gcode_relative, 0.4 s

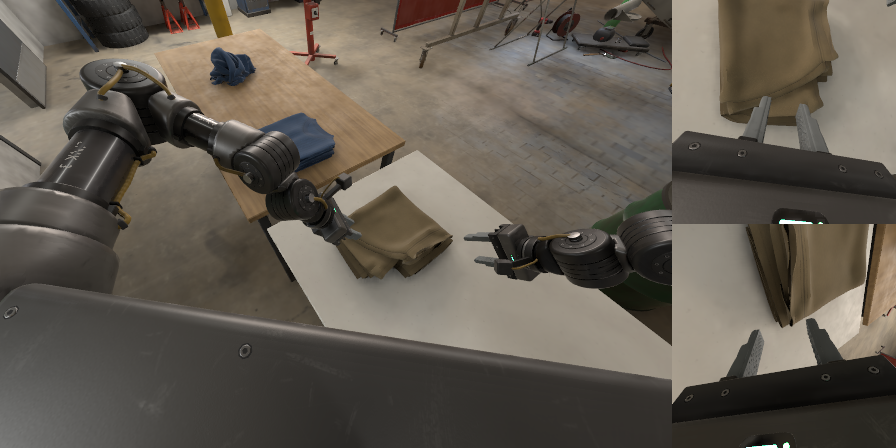R 412 -305 147, 44 33 -84, 62 56 55, 55. L 412 8 170, 26 -55 -79, -86 -51 6, 33. Base. Head 8 58. Camera 119 10 658, 53 7 -85, 14 -99 0

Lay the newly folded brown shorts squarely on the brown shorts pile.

T2 G91 G1 X-20.0 Y-15.0 Z-25.0 A-3.3 B-5.9 C2.7 S22.2
